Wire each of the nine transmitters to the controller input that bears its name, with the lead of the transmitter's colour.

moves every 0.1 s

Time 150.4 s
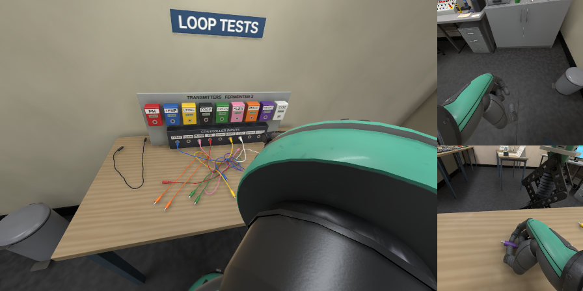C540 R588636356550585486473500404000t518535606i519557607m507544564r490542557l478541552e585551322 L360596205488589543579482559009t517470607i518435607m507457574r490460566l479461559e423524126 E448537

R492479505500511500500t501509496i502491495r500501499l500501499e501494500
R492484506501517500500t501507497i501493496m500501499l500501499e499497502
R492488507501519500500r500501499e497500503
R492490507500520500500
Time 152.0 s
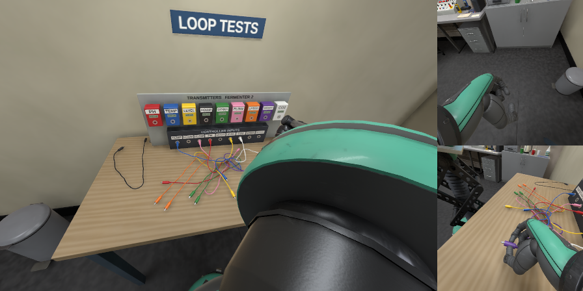C540 R572624365512587452402504481001t517535606i519557607m507545563r490543555l478542551e587555320 L360596205488589543579482559009t517470607i518435607m507457574r490460566l479461559e423524126 E448537

R491497506500519499500
R491498506501519499500
R491498506501520500500e511503485
R491498506501520500500
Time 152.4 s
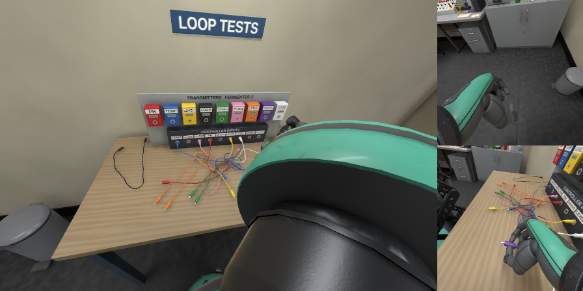C540 R568624368499587451401504509001t517535606i519557607m507545563r490543555l478542551e590557315 L360596205488589543579482559009t517470607i518435607m507457574r490460566l479461559e423524126 E448537

R491498506501519499500
R491498505501519499500
R491498505500520500500e508514480
R491498506500520500500e506515480
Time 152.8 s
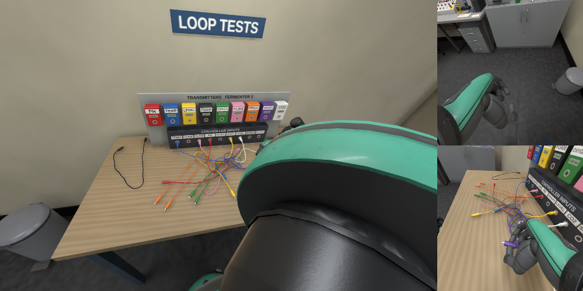C540 R564623370487588453407506537001t517535606i519557607m507545563r490543555l478542551e594560307 L360596205488589543579482559009t517470607i518435607m507457574r490460566l479461559e423523126 E448537

R490499506501519500500e506511481
R490499505501519499500
R491499505500520499500e505511480
R491499505500520499500e503514480
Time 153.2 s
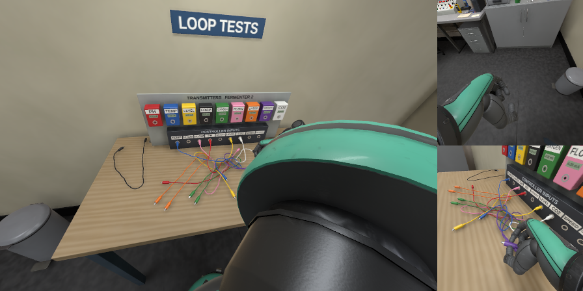C540 R559623373475588459422507562001t517535606i519557607m507545563r490543555l478542551e597564299 L360596205488589543579482559009t517470607i518435607m507457574r490460566l479461559e423524126 E448537

R490499506500519500500
R489499505500519500500
R490499505500519499500e502509481
R490500505500520499500e499514481
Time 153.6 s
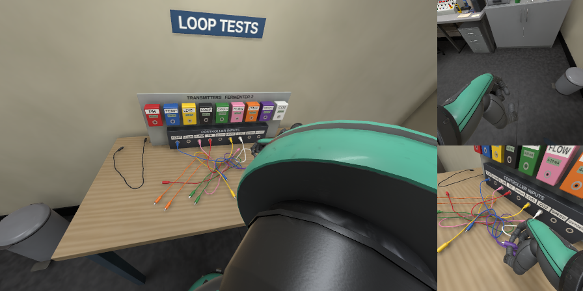C540 R555623375466588468442508581001t517535606i519557607m507545563r490543555l478542551e598568292 L360596205488589543579482559009t517470607i518435607m507457574r490460566l479461559e423524126 E448537

R490499506500520500500
R489499506500520500500
R489500505500519499500
R489500505500519499500e498508487
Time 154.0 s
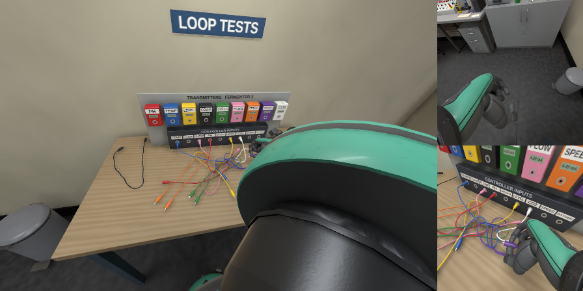C540 R550622378460589478467508594001t517535606i519557607m507545563r490543555l478542551e598571286 L360596205488589543579482559009t517470607i518435607m507457574r490460566l479461559e423524126 E448537

R490500505500520499500e496511488
R489500505500520500500t502508496i502492496
R489500505499520500500t502507496i501493496
R489500506499520500500
